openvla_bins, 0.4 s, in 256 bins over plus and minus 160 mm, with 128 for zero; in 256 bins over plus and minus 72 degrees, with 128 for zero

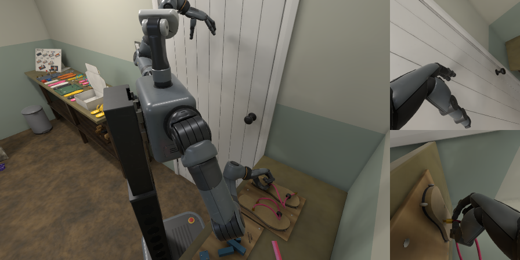R 371 279 972, 63 78 -1, 75 -60 29, 0, tips 17 36 108, 25 54 110, 6 44 67, -13 41 60. L 38 -495 1018, 22 61 76, -98 16 15, 96, tips 17 13 122, 29 -106 123, 6 -107 125, -18 -107 121. Base. Camera 848, -3 -81 -58

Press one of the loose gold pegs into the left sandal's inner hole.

128 135 133 128 128 128 0 128 128 128 128 127 127 128 129 127 128 129 128 128 128 128 128 128 128 255 128 128 128 128 128 128 128 128 128 128 128 128 128 128 128
